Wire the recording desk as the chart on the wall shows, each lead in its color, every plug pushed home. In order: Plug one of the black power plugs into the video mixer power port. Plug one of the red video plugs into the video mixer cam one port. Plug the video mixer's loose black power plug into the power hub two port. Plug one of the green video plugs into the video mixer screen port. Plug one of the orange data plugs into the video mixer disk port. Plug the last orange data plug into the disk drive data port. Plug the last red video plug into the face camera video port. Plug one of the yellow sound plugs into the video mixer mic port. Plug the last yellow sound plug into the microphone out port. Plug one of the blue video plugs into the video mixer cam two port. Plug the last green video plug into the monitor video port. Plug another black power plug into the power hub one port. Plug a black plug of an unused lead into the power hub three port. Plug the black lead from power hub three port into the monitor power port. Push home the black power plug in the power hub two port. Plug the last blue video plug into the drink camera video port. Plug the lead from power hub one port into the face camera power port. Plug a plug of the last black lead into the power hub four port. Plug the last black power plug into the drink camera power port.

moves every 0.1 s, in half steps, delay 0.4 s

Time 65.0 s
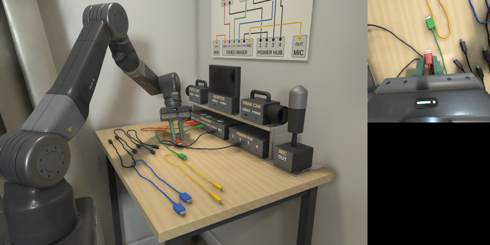C516 R493584494512589456403500474020e444480456

R494450576500438500500
R495452578502436499500
R495458578502434499500
R495464578502434499500
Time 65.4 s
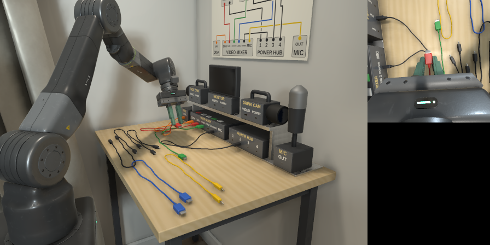C516 R492571502522589460413500451020e439476455

R494474579500434500500
R494482579500434500500
R495490578503434500500
R497494577503436500500
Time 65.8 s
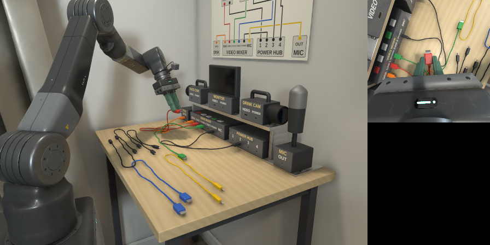C516 R491561520538589475446500416020e434476456

R496496575500438500500
R496498572500442500500
R503500562503450500500
R515500552503462500500
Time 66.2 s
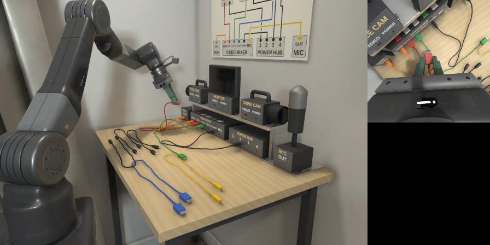C516 R490557538545589496493500400020e431478458

R532502541500476500500
R544506534500488500500
R543504525
R534500517
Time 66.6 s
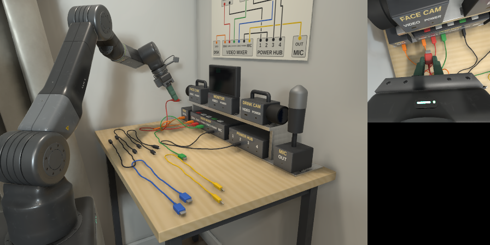C516 R490557554543589516535500406020e432481462

R521500507
R510500503
R503498500
hold
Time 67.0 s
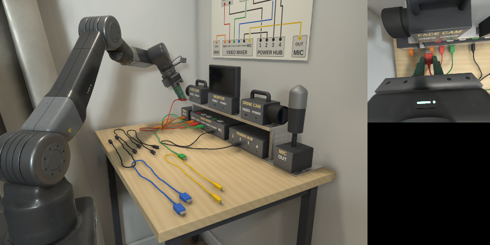C516 R498558562540589521546500411020e437489467

hold
hold
hold
R507496502504500492500
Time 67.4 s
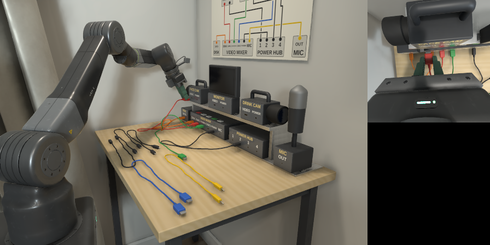C516 R501559563540589521546500411020e439491469

R514496504509500485500
R514498504507500489500
R518496506503500495500
R524496511502500496500
R531498514505500493500
R538502519
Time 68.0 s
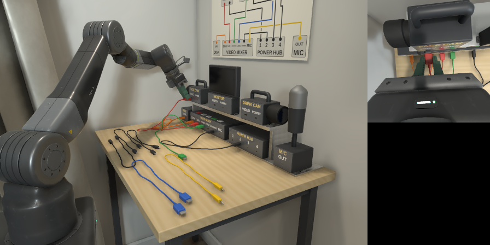C516 R502559564545586523546500411020e438491468

R542506521507498489500
hold
R521510507
R509502498503500498500
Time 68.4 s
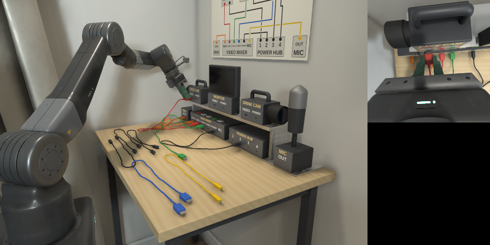C516 R502558564545587522545499411020e439492470

R499498493501502502500
R499498493
hold
hold
